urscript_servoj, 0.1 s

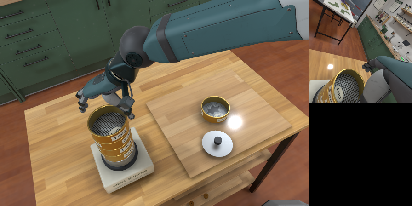R joints -46 59 54 30 0, 582 559 296, 0 0 -100, 70 72 0, 96, tips 15 -20 119, 21 114 120, 4 114 121. Torso joints 780. Base. Camera 184 601 763, 59 -27 -77, -49 -87 -7
servoj([-0.7996, 1.0256, 0.9427, 0.5280, -0.0014])
rq_move(0)
set_thumb([0.015, -0.020, 0.119])
set_index([0.021, 0.114, 0.120])
set_middle([0.004, 0.114, 0.121])
set_torso([0.780])
set_base([0.000, 0.000, 0.0000])

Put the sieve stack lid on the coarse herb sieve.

servoj([-0.7850, 0.9149, 1.1334, 0.4487, 0.0008])
set_thumb([0.015, -0.009, 0.124])
set_index([0.021, 0.100, 0.125])
set_middle([0.004, 0.102, 0.125])
